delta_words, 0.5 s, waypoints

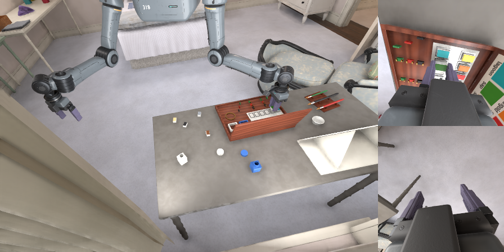R -682 622 649, 0 100 0, -97 0 23, 94. L 419 735 742, 0 100 0, 20 0 -98, 29. Base. Camera 789, -7 75 65, 100 9 0

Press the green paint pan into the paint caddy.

R right 0 L down 6 tipaway 0 close 10 B500500500
